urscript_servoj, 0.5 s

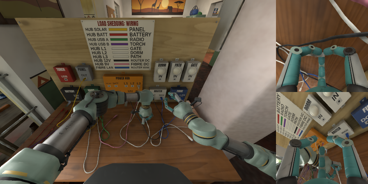R joints 36 57 -53 137 -1 -60 -98, 541 -194 258, 95 31 0, 6 -16 -99, 32, tips 0 -24 147, 21 12 147, -21 12 147. L joints 84 -1 -105 62 117 -88 -44, 549 -52 23, 0 0 -100, 70 71 0, 10, tips 0 13 132, 10 -3 131, -12 -8 132. Torso joints 358. Base. Head 0 36. Camera 114 -3 608, 81 0 -59, 0 -100 0
servoj([0.6352, 0.9953, -0.9229, 2.3927, -0.0216, -1.0391, -1.7173]) # right
rq_move(198) # right
set_thumb([0.000, -0.024, 0.147]) # right
set_index([0.021, 0.012, 0.147]) # right
set_middle([-0.021, 0.012, 0.147]) # right
servoj([1.4656, -0.0240, -1.8284, 1.0899, 2.0423, -1.5392, -0.7729]) # left
rq_move(238) # left
set_thumb([0.000, 0.013, 0.132]) # left
set_index([0.010, -0.003, 0.131]) # left
set_middle([-0.012, -0.008, 0.132]) # left
set_torso([0.358])
set_base([0.000, 0.000, 0.0000])
set_head([0.0011, 0.6279])

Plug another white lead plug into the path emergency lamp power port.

servoj([0.6933, 0.6645, -1.0243, 2.4592, 0.0778, -1.3821, -1.8248]) # right
rq_move(199) # right
servoj([1.6926, 0.1188, -1.8088, 1.3117, 2.2320, -1.6547, -0.6534]) # left
rq_move(255) # left
set_thumb([0.000, 0.009, 0.130]) # left
set_index([0.004, -0.003, 0.128]) # left
set_middle([-0.005, -0.003, 0.128]) # left
set_base([0.000, 0.000, -0.0002])
